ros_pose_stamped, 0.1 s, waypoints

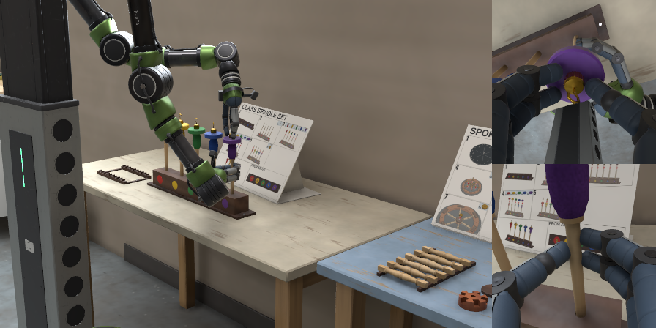R 378 -279 145, 97 24 0, 24 -97 0, 5, tips 0 -11 144, 12 12 146, -12 12 147. L 383 -279 261, 2 3 -100, -54 -84 -4, 20, tips 0 19 145, 12 -18 146, -12 -18 146. Base. Camera -1141 -1767 740, 70 66 -26, 68 -73 0
right_pose: {position: {x: 0.3779, y: -0.2791, z: 0.1452}, orientation: {x: -0.703, y: -0.084, z: -0.701, w: 0.085}}
right_gripper: {position: 0.0055}
right_thumb: {thumb_x: 0.0000, thumb_y: -0.0107, thumb_z: 0.1444}
right_index: {index_x: 0.0115, index_y: 0.0120, index_z: 0.1457}
right_middle: {middle_x: -0.0115, middle_y: 0.0118, middle_z: 0.1466}
left_pose: {position: {x: 0.3830, y: -0.2793, z: 0.2608}, orientation: {x: -0.959, y: 0.283, z: -0.003, w: 0.018}}
left_gripper: {position: 0.0196}
left_thumb: {thumb_x: 0.0000, thumb_y: 0.0186, thumb_z: 0.1450}
left_index: {index_x: 0.0115, index_y: -0.0180, index_z: 0.1459}
left_middle: {middle_x: -0.0115, middle_y: -0.0182, middle_z: 0.1460}
base: {forward: 0.0000, left: 0.0000, turn_left: 0.000}

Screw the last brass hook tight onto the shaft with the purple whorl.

right_pose: {position: {x: 0.3783, y: -0.2789, z: 0.1453}, orientation: {x: -0.703, y: -0.084, z: -0.701, w: 0.085}}
right_gripper: {position: 0.0000}
right_thumb: {thumb_x: 0.0000, thumb_y: 0.0104, thumb_z: 0.1328}
right_index: {index_x: 0.0115, index_y: -0.0042, index_z: 0.1386}
right_middle: {middle_x: -0.0115, middle_y: -0.0053, middle_z: 0.1394}
left_pose: {position: {x: 0.3827, y: -0.2809, z: 0.2609}, orientation: {x: -0.999, y: -0.034, z: 0.000, w: 0.014}}
left_gripper: {position: 0.0210}
left_thumb: {thumb_x: 0.0000, thumb_y: 0.0194, thumb_z: 0.1451}
left_index: {index_x: 0.0115, index_y: -0.0190, index_z: 0.1460}
left_middle: {middle_x: -0.0115, middle_y: -0.0191, middle_z: 0.1460}
base: {forward: -0.0003, left: -0.0003, turn_left: 0.000}
